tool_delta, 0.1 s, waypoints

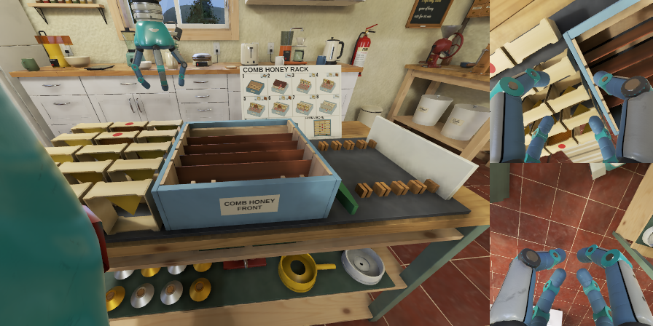R 468 145 -225, 3 100 0, 40 -1 92, 22, tips 0 -18 123, 18 0 123, 0 18 123, -18 0 123. L -210 97 512, 0 100 -1, 92 1 38, 68, tips 0 41 123, 40 0 123, 0 -40 123, -40 0 123. Base. Head 46 34. Camera 357, 0 56 83, 100 0 0

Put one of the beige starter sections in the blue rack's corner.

R499499501501499500499t500499500i501500500m500500500r500500500 L528491524499501483501t500500499i501500500m500499500r499500500 B500500501 E496500
